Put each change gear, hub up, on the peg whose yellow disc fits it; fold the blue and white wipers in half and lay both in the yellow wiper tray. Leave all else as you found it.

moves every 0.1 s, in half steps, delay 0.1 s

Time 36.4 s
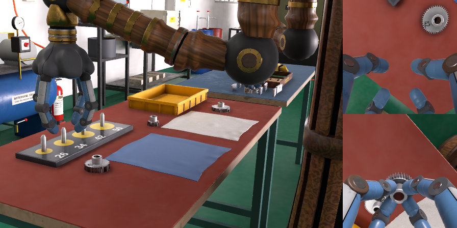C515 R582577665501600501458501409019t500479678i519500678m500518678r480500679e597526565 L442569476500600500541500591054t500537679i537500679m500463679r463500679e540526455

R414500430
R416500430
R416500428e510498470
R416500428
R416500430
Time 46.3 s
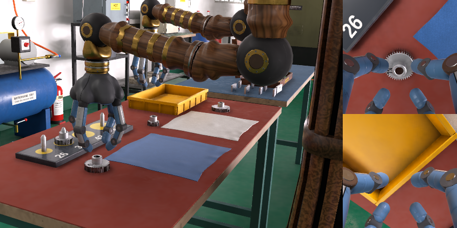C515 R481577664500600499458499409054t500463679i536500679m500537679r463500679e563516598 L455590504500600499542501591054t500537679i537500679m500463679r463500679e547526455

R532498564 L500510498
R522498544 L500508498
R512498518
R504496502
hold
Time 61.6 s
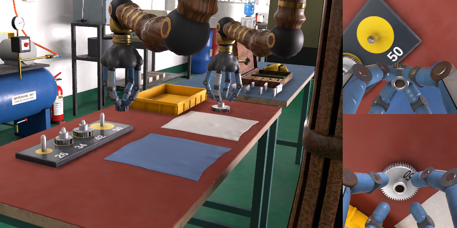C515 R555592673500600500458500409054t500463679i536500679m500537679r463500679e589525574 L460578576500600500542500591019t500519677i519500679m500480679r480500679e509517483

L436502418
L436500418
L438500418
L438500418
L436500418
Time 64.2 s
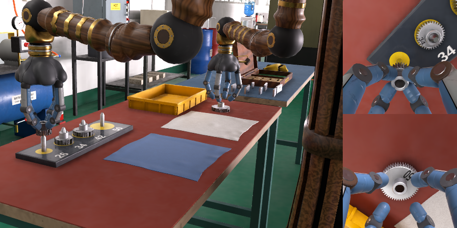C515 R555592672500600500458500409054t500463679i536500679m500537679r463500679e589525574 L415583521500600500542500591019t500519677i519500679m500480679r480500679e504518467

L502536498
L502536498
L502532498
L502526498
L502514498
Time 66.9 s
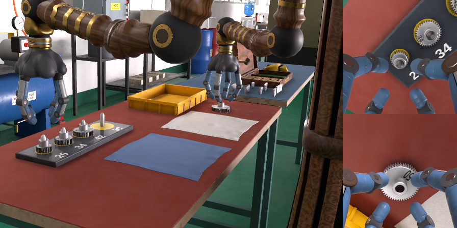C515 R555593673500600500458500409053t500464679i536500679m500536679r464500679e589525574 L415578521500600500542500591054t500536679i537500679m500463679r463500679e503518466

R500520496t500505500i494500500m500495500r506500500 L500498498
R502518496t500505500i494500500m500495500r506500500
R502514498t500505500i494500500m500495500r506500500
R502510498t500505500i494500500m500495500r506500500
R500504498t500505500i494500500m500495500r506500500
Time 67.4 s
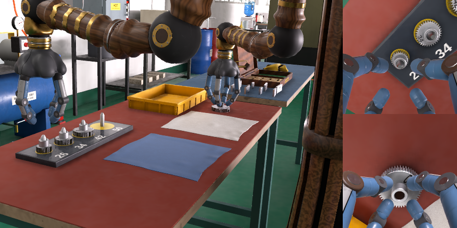C515 R555598672500600500458500409036t500473679i527500679m500528679r473500679e589525574 L415578521500600500542500591054t500536679i537500679m500463679r463500679e503518466

Rt500505500i494500500m500495500r506500500
Rt500505500i494500500m500494500r507500500
R502498498t500505500i494500499m500494500r501500499
Rt500501499i497500498m500498499r504500498
Rt500510494i483500490m500484491r518500490
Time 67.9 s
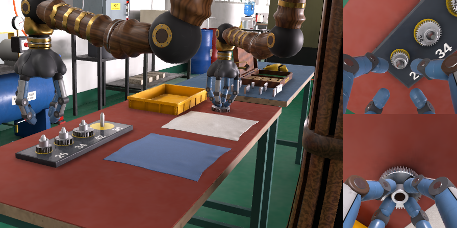C515 R555599672500600500458500409024t500479680i521500680m500522680r478500681e589525574 L415578521500600500542500591054t500536679i537500679m500463679r463500679e503518466

Rt500519488i471500481m500472481r532500480
hold
Rt500519489i471500482m500472482r532501480
Rt500521487i468499479m500469480r535501477
Rt500524485i465499476m500466477r538501474
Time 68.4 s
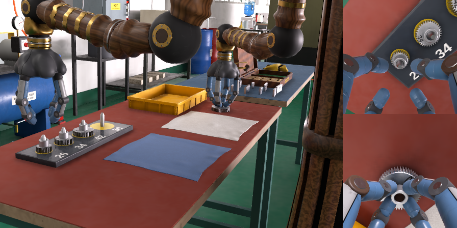C515 R555599672500600500458500409021t500480678i519500679m500520678r479499679e589525574 L415578521500600500542500591054t500536679i537500679m500463679r463500679e503518466

Rt500525484i463499474m500464475r539501472
hold
Rt500524484
R500494498
hold
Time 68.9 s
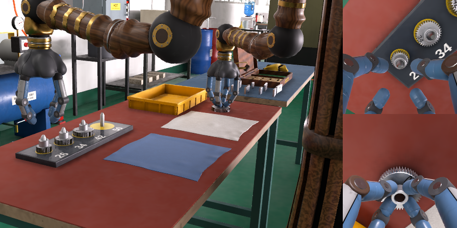C515 R555599672500600500458500409020t500481678i519500679m500520678r480500679e589525574 L415578521500600500542500591054t500536679i537500679m500463679r463500679e503518466

hold
R502476498
R502454498
R500430498
R496410494
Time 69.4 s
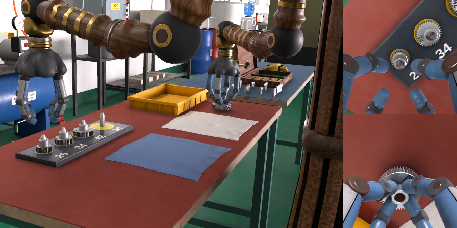C515 R555595673500600500458500409020t500481678i519499679m502520678r480501679e589525573 L415578521500600500542500591054t500536679i537500679m500463679r463500679e503518466

R476414478i463502474m497464475r538498473
R452434460
R432464442
R422488434
R418498430
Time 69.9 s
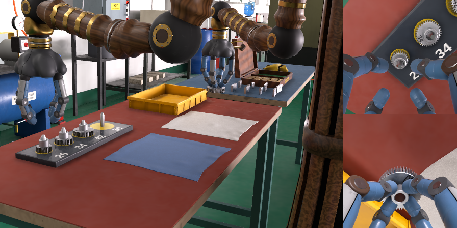C515 R546577665500600501458501409020t500481678i519499679m501520678r480501679e589526571 L415578521500600500542500591054t500536679i537500679m500463679r463500679e503518466

R418498432
R418498432i463503474m496464475r538497473
R418498432
R418498432
R420498432
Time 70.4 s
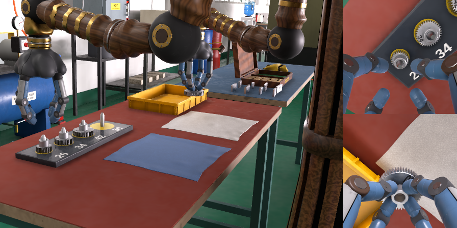C515 R522578647501600500458501409020t500481678i519500679m501520678r480500679e588526567 L415578521500600500542500591054t500536679i537500679m500463679r463500679e503518466

R420498432
R420498432
R418498432
R418496432
R420498432
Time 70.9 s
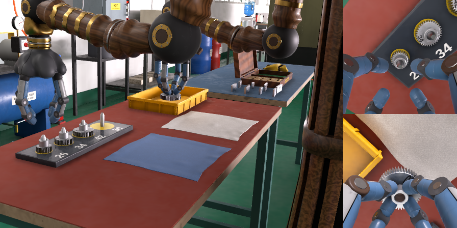C515 R499579629501600500458501409020t500481678i519500679m500520678r480500679e584525570 L415578521500600500542500591054t500536679i537500679m500463679r463500679e503518466

R420496434
R420496434e462492536
R420496434
R420498436
R418498432t500523485m497464474r539497472
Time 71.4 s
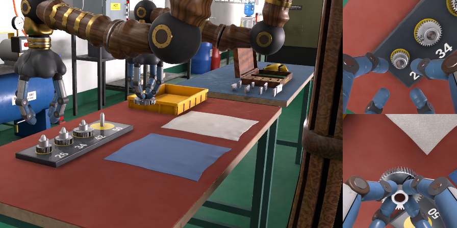C515 R476580611501600501458501409020t500481678i519500679m500520678r480500679e574524577 L415578521500600500542500591054t500536679i537500679m500463679r463500679e503518466

R420496432
R420496434
R422496438
R430496442
R446494456
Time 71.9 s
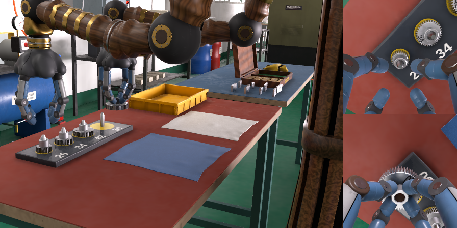C515 R454581593501600501458501409020t500481678i519500679m500520678r480500679e557518584 L415578521500600500542500591054t500536679i537500679m500463679r463500679e503518466

R464494470
R484494486
hold
hold
hold
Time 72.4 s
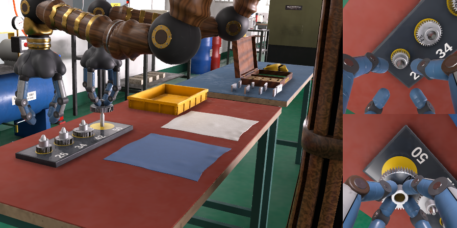C515 R445581586501600500458501409020t500481678i519500679m500520678r480500679e549515585 L415578521500600500542500591054t500536679i537500679m500463679r463500679e504518466

R502494500
hold
hold
R502496502
hold
hold
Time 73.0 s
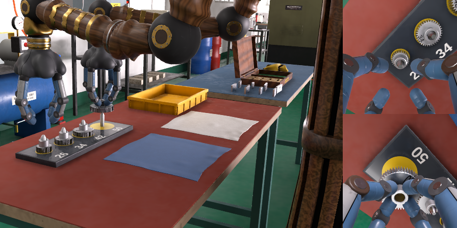C515 R445581586500600500458500409020t500481678i519500679m500520678r480500679e549515585 L415578521500600500542500591054t500536679i537500679m500463679r463500679e504518466

hold
R502508500
R502520500
R504528498
R504532498
R502534500
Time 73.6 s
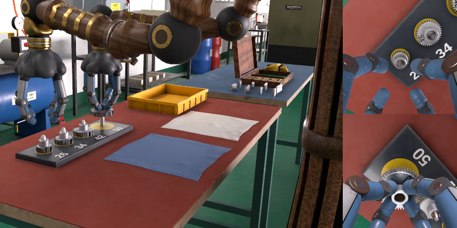C515 R445586586501600500458500409020t500481678i519500679m500520678r480500679e549515585 L415578521500600500542500591054t500536679i537500679m500463679r463500679e504518466

R502532500
R502528500
R502522500
R502510500
hold
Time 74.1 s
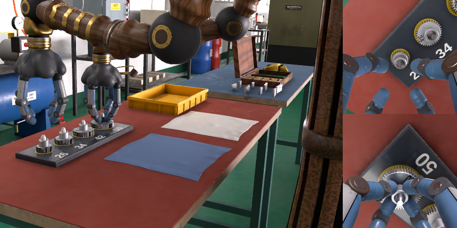C515 R445595586501600500458500409020t500481678i519500679m500520678r480499679e549515584 L415578521500600500542500591054t500536679i537500679m500463679r463500679e504518466

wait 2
Rt500512493i480502489m499481489r521498488
R502500498t500501500i499500500m500499500r501500500
Rt500499500i501500500m500501500r499500500
R502500500t500499500i501500500m500501500r499500500
R504496500t500499499i501500499m500502499r499500499
R504486500t500498499i502500499m500502499r498500499
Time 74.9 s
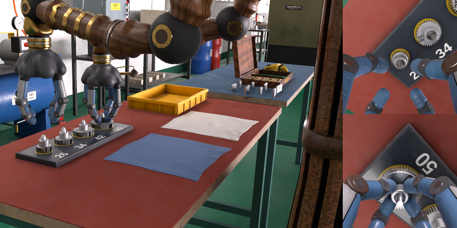C515 R445595586500600500458500409024t500478679i522500680m500522679r478499680e549515584 L415578521500600500542500591054t500536679i537500679m500463679r463500679e503518466

R502466500t500491500i510500499m500509500r490500499
R502448498t500485500i515500499m500514500r484500499
R502440498t500488501i513500500m500512501r487500500
R502440500
R502452502i503500501
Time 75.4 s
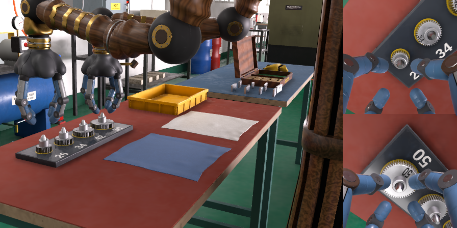C515 R445585586500600500458500409049t500465678i534500678m500534678r465499678e550515585 L415578521500600500542500591054t500536679i537500679m500463679r463500679e503518466

R502470500
R502486500
hold
Rr500501500
hold
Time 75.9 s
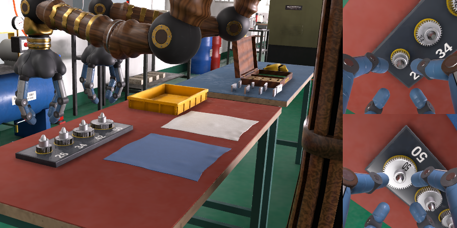C515 R445578586500600500458500409053t500464679i537500679m500536679r463499679e549515585 L415578521500600500542500591054t500536679i537500679m500463679r463500679e503518466

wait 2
Lt500504501i505500502m500497501r494500502
Lt500522505i522500506m500479505r470500506
Lt500547506i573500500m500453506r440500503
Lt500560500i596500482m500441500r415500488
Lt500551494i581500474m500447494r429500481
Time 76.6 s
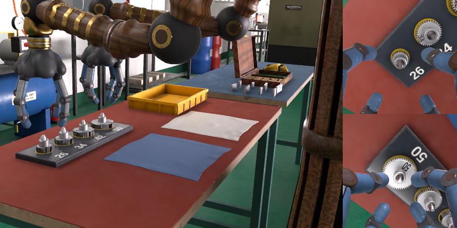C515 R445578586500600500458500409053t500464679i537500679m500536679r463500679e549515585 L415578521500600500542500591117t500569686i580500686m500433686r423500686e503518466

Lr449500475
Li518500487r475500483
Lt500504499r485500489
Li504500497
Rt500499500
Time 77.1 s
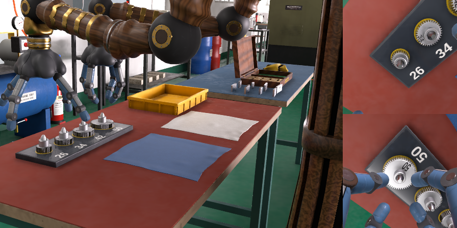C515 R445578586500600500458500409053t500464679i537500679m500536679r463500679e549515585 L415578521500600500542500591195t500610679i645500658m500391679r355500659e503518466

Rt500491503i514500504m500509503r487500504 Lt500499500
Rt500469507i541500507m500532507r458500507 Lt500499500
Rt500448505i576500498m500556504r424500498
Rt500442498i589500479m500562497r409500478
Rt500457493i568500473m500545493r432500474
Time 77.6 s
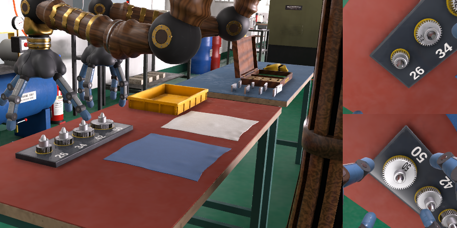C515 R445578586500600500458500409133t500423686i591500685m500576686r409500685e549515585 L415578521500600500542500591195t500609679i646500658m500391679r354500657e503518466

Rt500478494i537500478r463500479
Rt500491497i517500488r486500489
Ri507500495r494500495
Ri504500497
R504498500500502500500t500509500m500497500 L504498500t500496500m500504500
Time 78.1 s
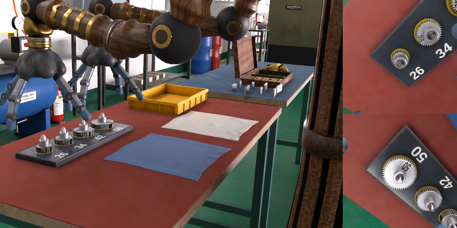C515 R445578586500600500458500409196t500390679i646500657m500609679r357500660e549515585 L415578521500600500542500591195t500609679i646500658m500391679r354500657e503518466

R510498498500506500500t500514500m500491500 L510498498500506500500t500491500m500510500
R516500494500512500500m500488500 L518500498500512500500t500488500m500512500
R526500492500518500500t500508500m500489500 L530500496500518500500t500490500m500512500
R534500488500524500500t500505500i502500498m500489500 L538500496500524500500t500493500m500512500
R538502486500528500500t500504500m500489500 L544500496500528500500t500495500m500512500
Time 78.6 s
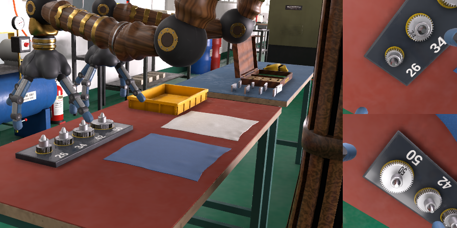C515 R449578585500600500448500414171t500405679i644500660m500596679r355500659e552516584 L419578520500600500552500586171t500596679i646500658m500405679r354500657e507519465

R540502488500532500500t500505500m500489500 L546502496500532500500t500495500m500512500
R542502488500532500500t500506500m500489500 L546504496500532500500t500493500m500512500
R542504486500532500500t500507500m500488500 L546502496500532500500t500492500m500512500
R542504486502532500500t500508500m500488500 L548502494500532500500t500492500m500512500
R542502486500530500500t500508500m500488500 L548502494498532500500t500492500m500512500
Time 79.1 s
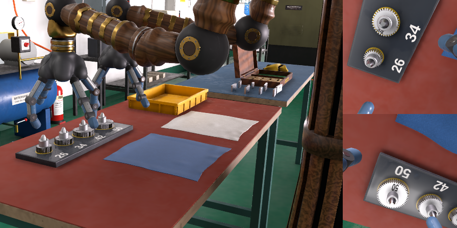C515 R460579581499600500425499434145t500414679i643500660m500579679r355500659e563521577 L432579519500600501575500566143t500586679i646500658m500424679r354500657e517523462

R542502486500530498500t500508500m500488500 L548502496498530500500t500492500m500512500
R542502486500532498500t500508500m500488500 L546502496500530498500t500491500m500512500
R542502486500532500500t500508500m500488500 L546504496500532498500t500491500m500512500
R542502486500530500500t500508500m500488500 L546502496500532500500t500491500m500512500
R542502486500530498500t500510500m500488500 L548502496500532500500t500489500m500512500
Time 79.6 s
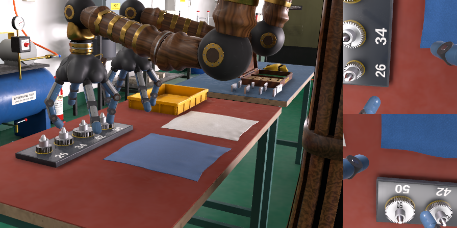C515 R471580577499600500409499460115t500427679i643500660m500561679r355500659e573524570 L444580518500600500592500540112t500573679i646500658m500441679r354500657e529525460

R542502486500532498500t500511500m500488500 L548502494498532500500t500488500m500512500
R542504486500532500500t500512500m500487500 L546504496498532500500t500488500m500512500
R542504486502532500500t500512500m500487500 L546504496500532500500t500488500m500512500
R540506486502530500500t500513500m500487500 L546504496500530500500t500487500m500512500
R540506486500530500500t500513500m500487500 L546506494500530500500t500487500m500512500
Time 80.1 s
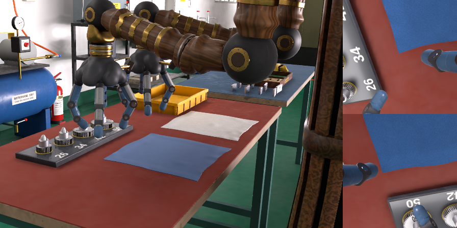C515 R482581573500600500401500489079t500444679i643500660m500543679r355500659e584526563 L457581517500600500600500510076t500554679i646500658m500459679r354500657e541526458

R542508486500532498500t500513500m500494500 L546508494500532500500t500487500m500506500
R542510486500530498500t500513500m500494500 L548510494498530498500t500487500m500505500
R544512486500526498500t500513500 L552514496498526496500t500487500
R552518482500522496500t500503499m500493498r499500499 L560520496498520494500t500497498i499500501m500508497r501500501
R566528476498512492500t500511495i499500500m500482492r502500502e544496462 L572528492498510492500t500490495i494500505m500518492r504500504
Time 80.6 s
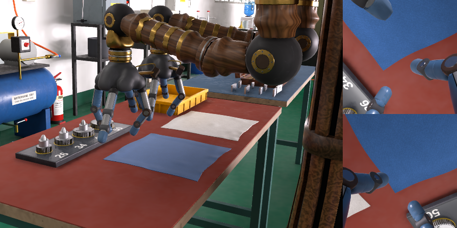C515 R493584569501600500401501517048t500465679i643500660m500532679r355500659e594526556 L470584515502600500598498482046t500534679i646500658m500468679r354500657e552526455

R574534474498504490500t500502499i503500497m500498499r499500499e544494460 L580534490498502490500t500498499i501500500m500502499r500499500e554492492
R572538476498500488500t500509498i501500499m500493497r501500500 L578538492498500490500t500491498i497500502m500506497r502500501
R562536478498498488500t500511496i500501500m500489494r504500503 L566536494498498490500t500489497i492500506m500510495r504500503
R546528486t500500502i505500495m500507503r497500497 L548528496498500492500t500502502i502500498m500493503r497500497
R530520490500500494500t500495503i505500496r495500496 L532520496500500494500t500506503r495500496
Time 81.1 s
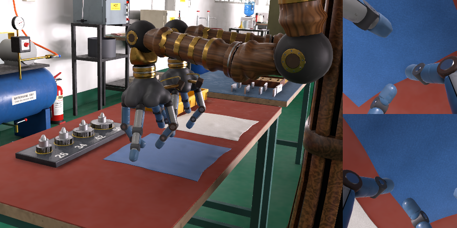C515 R512594563510599498403510520021t500477675i640500663m500517673r362500664e606524546 L490593513510599498597490480020t500523675i639500663m500483673r362500664e565524452

R514510494i505500496r496500496 L516510498t500508504r496500496
Ri503500497r495500496 Lr495500496
Ri504500496r496500497 Lr496500497
hold
R504502500 L502502498
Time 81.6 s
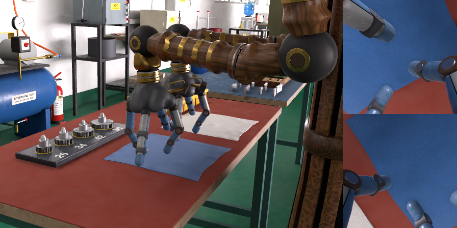C515 R514596562512599498403512520042t500469679i644500659m500530679r354500658e608524545 L492595513512599498597488480041t500531679i645500658m500470678r354500658e567523452

R504514500 L502514498
R502526498 L502526500
R500528498 L502528500
R502522500 L502524500
R508516498 L508516496
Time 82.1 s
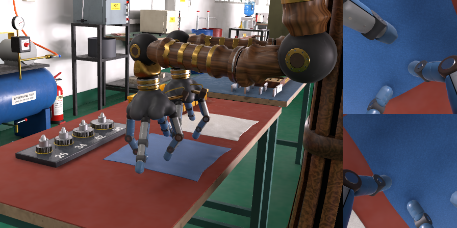C515 R514601562512599498403513520042t500469679i646500657m500530679r355500659e608524545 L493601513512599498597488480042t500531679i645500658m500470678r355500659e567523452

R516510492 L514510494
R524506488 L524504490
R532506486 L532502486
R538506484m502496499 L536502484m499500500
R540506482 L536502484m498501500
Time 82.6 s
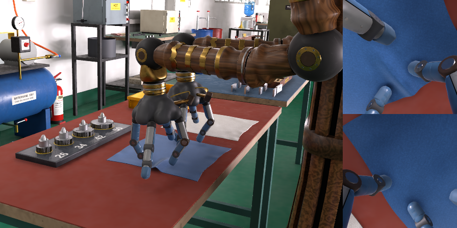C515 R518602560511599498403511520046t500469679i646500657m498534679r355500659e612522543 L497603511511599498597488480044t500531679i645500658m501468679r355500659e571522450

R538506484m503495499e526494496 L534504486m498502500
R530506486m503495499e522496506 L528504488e516494484
R520506490m503495499e512498508 L520504492498500498500m497503500
Rm503494499 Lm497504500
Rm504494499
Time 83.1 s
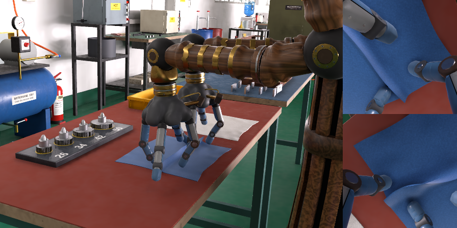C515 R525602557511599498403511520044t500469679i646500657m499532679r355500659e619521541 L503602508511599498597489480045t500531679i645500658m501467679r355500659e577520447

Lm497505499
hold
Rt500505500m500501501 Lt500495500m498503499
Rm499502501 Lm499501500
R504504498500500500500t500505500m499503501 Lt500495500
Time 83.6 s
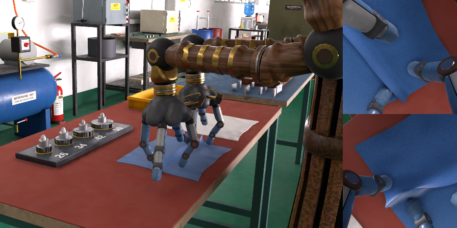C515 R525603557511599498403512520038t500471679i646500657m501529678r355500659e619521542 L503603508511599498597489480041t500529679i645500658m501468679r355500659e577520447

Rt500505500 L506506498500500500500t500495500m499501500
Rt500505500 Lt500495500
R504504500500500500500t500505500 Lt500495500
Rt500505500 Lt500494500
Rt500505500 Lt500494500
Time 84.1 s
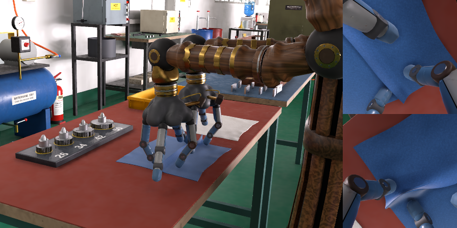C515 R525603557510599498403510520031t500479679i646500657m501529678r355500659e619520541 L503603508510600498597490480033t500521679i645500658m501468679r355500659e578520447

R504504500500500500500t500505500 L506504498498500500500t500494500
Rt500505500 Lt500494500
R504504500500500500500t500505500 Lt500494500
Rt500505500 L506504498500500498500t500494500
R502504500500500500500t500505500 L506504498500500500500t500494500m499501500
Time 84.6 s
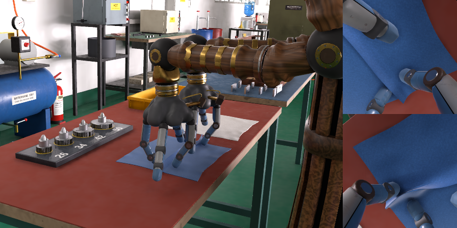C515 R525603557509600499402509520023t500487679i646500657m501529678r355500659e620520541 L503603508509600498598491480024t500512679i645500658m501468679r355500659e578520446

Rt500506499 Lt500494500
R504502500t500506500 Lt500493500
R504502500500500500500t500506500 Lt500494500m499503499r499500499
Rt500506501 L504504498500500500500t500495496i498500502m499509497r501500501
Rt500505499m499499500 Lt500499500i501500500m499501500r499500499
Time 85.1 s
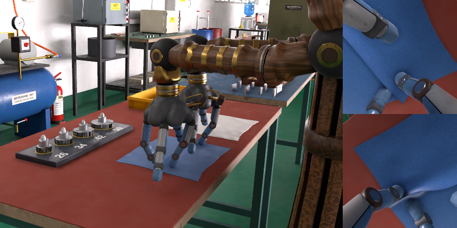C515 R525603557508600499402508520016t500494680i646500657m501529678r355500659e621520541 L503603508508600498598492480015t500503680i645500658m501468679r355500659e579519446

R502504500500502502500t500506496i496500503m499493498r501500501 Lt500499499i500500501m499502499
Rt500508493i492500506m499488495r505500505 L502502500t500496499i497500503m499504498r501500500
R502504500500500500500i492500506r509500508 Lt500500501i499500500m499503501r498500498
Ri492500506m499492497r509500507 Li501500499m499502501
Ri492500506r508500506 Lm500497501
